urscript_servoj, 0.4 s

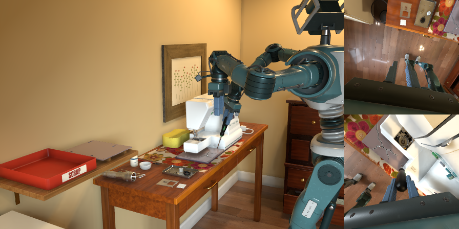R joints 103 28 -127 100 -103 55 -158, 510 -138 947, 30 -3 -95, 78 -56 27, 25. L joints 81 77 -68 123 95 -102 46, 356 328 1098, 0 0 -100, -1 -100 0, 23. Torso joints 474. Base. Camera -177 1588 1382, 50 -84 -21, -86 -51 -2
servoj([1.7979, 0.4861, -2.2092, 1.7475, -1.8036, 0.9528, -2.7525]) # right
rq_move(196) # right
servoj([1.4163, 1.3390, -1.1944, 2.1442, 1.6618, -1.7787, 0.8017]) # left
rq_move(201) # left
set_torso([0.474])
set_base([0.000, 0.000, 0.0000])

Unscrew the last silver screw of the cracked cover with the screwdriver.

servoj([1.7792, 0.5039, -2.1726, 1.7516, -1.8182, 0.9830, -2.4640]) # right
rq_move(254) # right
set_base([0.000, 0.000, -0.0001])
